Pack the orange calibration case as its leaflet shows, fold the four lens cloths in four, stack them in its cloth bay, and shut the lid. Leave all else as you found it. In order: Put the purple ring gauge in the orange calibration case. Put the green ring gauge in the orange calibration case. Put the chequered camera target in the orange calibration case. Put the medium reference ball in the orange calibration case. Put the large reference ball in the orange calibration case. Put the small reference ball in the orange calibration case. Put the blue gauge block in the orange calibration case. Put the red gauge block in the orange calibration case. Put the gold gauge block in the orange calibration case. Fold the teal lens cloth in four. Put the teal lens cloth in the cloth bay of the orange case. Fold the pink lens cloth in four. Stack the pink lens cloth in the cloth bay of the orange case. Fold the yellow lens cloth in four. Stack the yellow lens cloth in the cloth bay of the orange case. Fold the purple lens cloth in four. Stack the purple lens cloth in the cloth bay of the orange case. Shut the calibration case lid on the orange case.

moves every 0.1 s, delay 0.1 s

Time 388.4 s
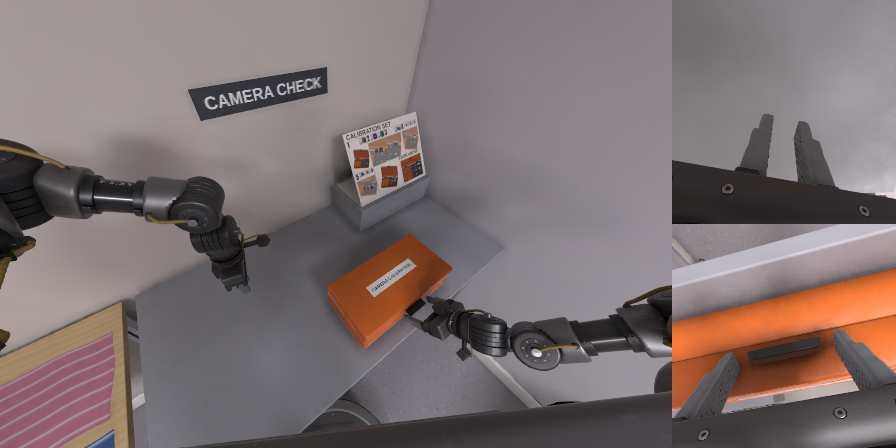C546 R565673324459571558418500443097e645584279 L438643327500600500534500406022e386545311 E495546

R502475497491500494500
R500475499490500493500
R499474500489500493500
R499474500489500492500
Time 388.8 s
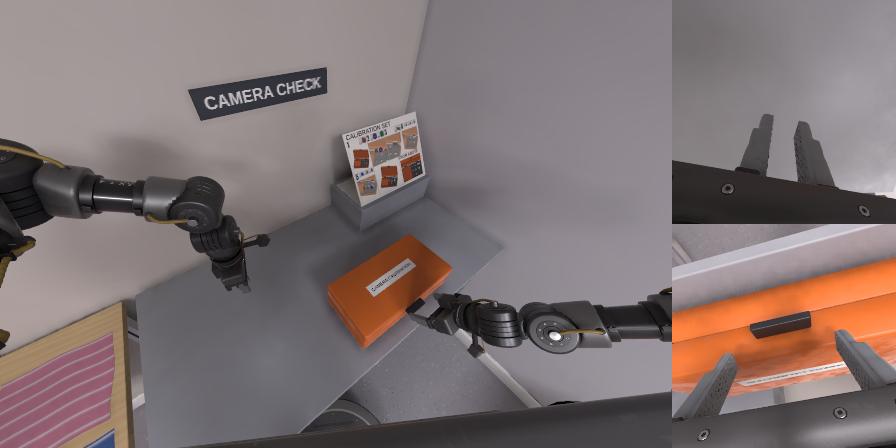C546 R566665322464578551418500443097e647576280 L438643327500600500534500406022e386545311 E495546

R500474502489500492503
R499476503489500492500
R499479505490500493500
R498483505493500494500e481474532
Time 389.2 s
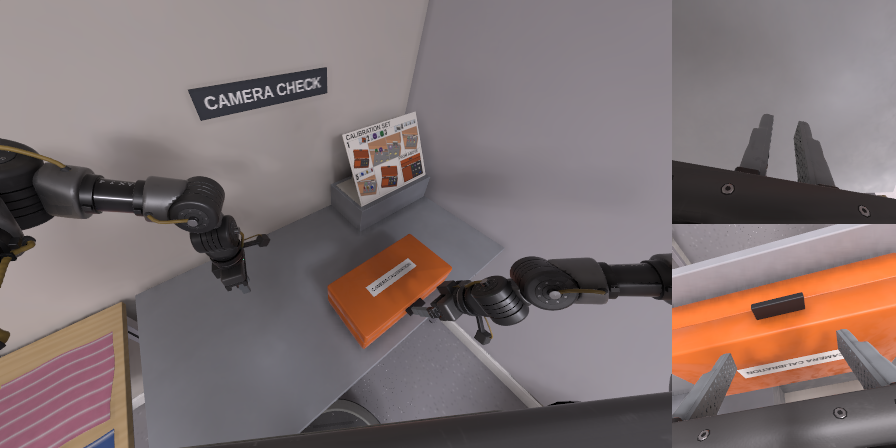C546 R565654323472588538418499442100e642563293 L438643327500600500534500406022e386545311 E495546

R499488504495500496500e485480522
R499494501497500497500e491490514
Re496497507
hold
